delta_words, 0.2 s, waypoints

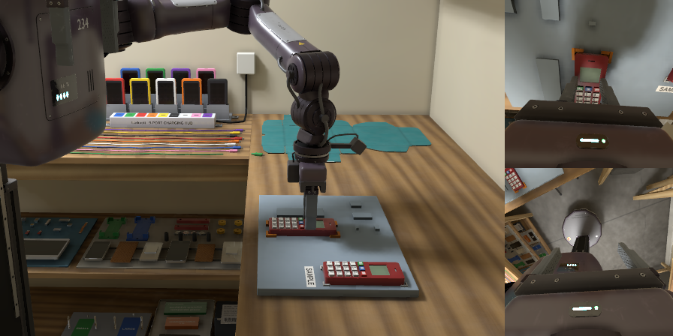R -223 129 889, 0 100 0, -29 0 -96, 110. L 111 489 1150, 0 100 0, -2 0 -100, 42. Base. Camera 530, 0 32 95, 100 0 0

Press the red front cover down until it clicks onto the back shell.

R right 1 tipaway 0 L down 11 tipaway 0 B500500500
